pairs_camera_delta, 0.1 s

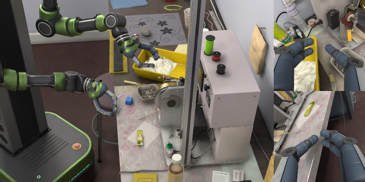R -105 86 1933, 57 77 -28, -79 61 6, 4, tips 0 -11 146, 12 10 147, -12 11 147. L 71 -130 1962, 86 49 13, -42 83 -37, 24, tips 0 21 146, 12 -20 147, -12 -20 146. Camera 1362, -1 -75 -66

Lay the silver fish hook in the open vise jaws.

R: position x=+2 y=+2 z=+2 rotation rx=+0.1 ry=+0.0 rz=+0.0 grip=-1 thumb thumb_x=+0 thumb_y=+0 thumb_z=+0 index index_x=+0 index_y=+0 index_z=+0 middle middle_x=+0 middle_y=+0 middle_z=+0 | L: position x=+0 y=+0 z=+0 grip=+1 thumb thumb_x=+0 thumb_y=+1 thumb_z=+0 index index_x=+0 index_y=+0 index_z=+0 middle middle_x=+0 middle_y=+0 middle_z=+0
